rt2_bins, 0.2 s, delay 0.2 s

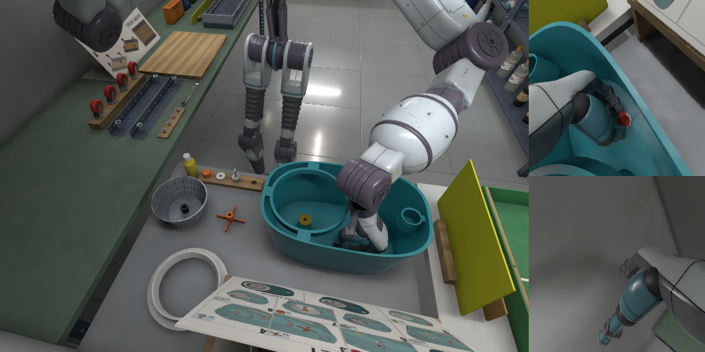R 726 -32 781, 68 60 -43, 70 -71 11, 119, tips 21 -14 152, 30 130 154, 6 130 155. L 605 453 46, 7 -39 -92, 13 -91 40, 28, tips 22 -34 153, 34 -82 154, 9 -82 154. Camera 973 385 749, -57 -26 -78, -38 92 -2

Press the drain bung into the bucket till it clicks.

0 128 128 128 128 128 128 0 128 128 128 128 128 128 128 128 128 132 128 129 132 130 128 194 128 128 128 128 128 128 128 128 128
